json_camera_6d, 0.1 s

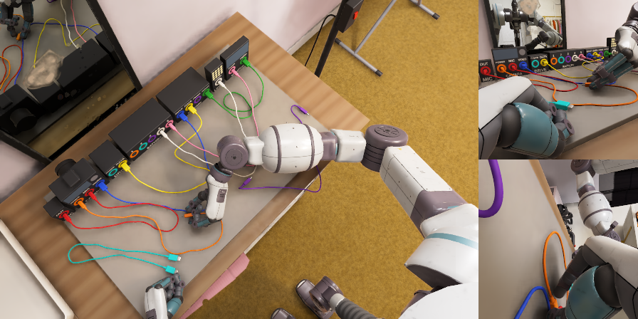R -147 171 1066, -74 37 55, 21 92 -34, 7, tips 21 39 153, 23 78 155, 8 54 93. L -188 372 1037, 29 -21 93, 53 85 3, 0, tips 46 -81 125, 28 -55 79, 7 -50 80. Base. Camera 1095, 0 -31 -95
{"right": {"position": [-0.147, 0.171, 1.066], "rotation": [0.634, 0.134, 0.762, 0.209, 0.918, -0.336], "gripper": 0.007, "thumb": [0.021, 0.039, 0.153], "index": [0.023, 0.078, 0.155], "middle": [0.008, 0.054, 0.093]}, "left": {"position": [-0.188, 0.372, 1.037], "rotation": [0.795, -0.489, -0.360, 0.533, 0.846, 0.026], "gripper": 0.000, "thumb": [0.046, -0.081, 0.125], "index": [0.028, -0.055, 0.079], "middle": [0.007, -0.050, 0.080]}, "base": [0.000, 0.000, 0.000]}

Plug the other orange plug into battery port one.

{"right": {"position": [-0.148, 0.172, 1.070], "rotation": [0.639, 0.131, 0.758, 0.209, 0.919, -0.335], "gripper": 0.001, "thumb": [0.022, 0.042, 0.153], "index": [0.024, 0.074, 0.155], "middle": [0.008, 0.054, 0.093]}, "left": {"position": [-0.189, 0.375, 1.047], "rotation": [0.788, -0.489, -0.375, 0.535, 0.844, 0.023], "gripper": 0.000, "thumb": [0.043, -0.079, 0.126], "index": [0.029, -0.055, 0.080], "middle": [0.007, -0.050, 0.082]}, "base": [0.000, 0.000, 0.000]}
